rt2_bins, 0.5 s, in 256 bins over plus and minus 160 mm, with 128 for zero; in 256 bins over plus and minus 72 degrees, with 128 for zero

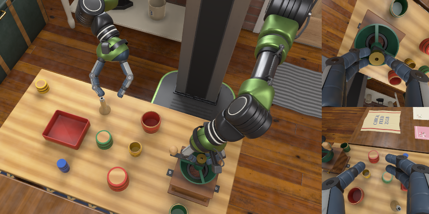R 516 -191 269, 79 21 -57, 26 -97 0, 38, tips 0 -28 145, 12 27 147, -12 27 147. L 595 109 204, 0 2 -100, 41 -91 -1, 25, tips 0 24 145, 12 -18 146, -12 -19 146. Base. Camera 927 78 990, -49 -14 -86, -32 95 3

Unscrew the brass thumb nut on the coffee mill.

0 128 128 128 128 128 128 178 128 128 128 128 128 128 128 128 128 128 128 128 128 128 43 250 128 114 123 128 139 124 128 139 124 128 128 128
